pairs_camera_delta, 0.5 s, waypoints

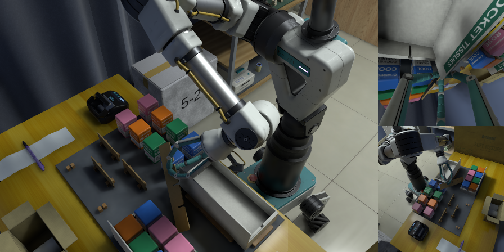R -46 117 871, -69 44 57, -62 3 -78, 0, tips 0 -7 199, 3 5 199, -5 3 199. Base. Camera 822, -1 -66 -75

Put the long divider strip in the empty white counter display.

position x=+20 y=-65 z=-81 rotation rx=+1.2 ry=+6.7 rz=-11.3 grip=+16 thumb thumb_x=+0 thumb_y=+16 thumb_z=-6 index index_x=-18 index_y=-13 index_z=-9 middle middle_x=+20 middle_y=-12 middle_z=-10 | base forward=+0 left=+0 turn_left=+0.0
